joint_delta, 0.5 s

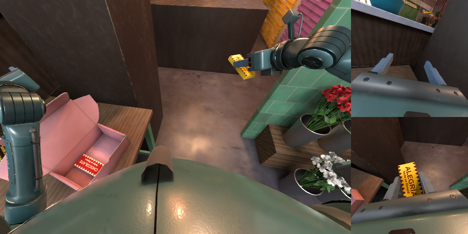R joints 56 75 -49 126 56 -56 39, 514 -279 1136, 79 21 -58, 26 -96 1, 49. L joints 11 22 3 133 -36 -83 41, 450 443 1159, 64 76 -11, 77 -64 7, 84. Torso joints 465. Base. Head -5 52. Camera 104 -7 1386, 62 -6 -78, -9 -100 0

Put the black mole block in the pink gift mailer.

R501500500500501499500490 L520616617331622702527500 B500500500
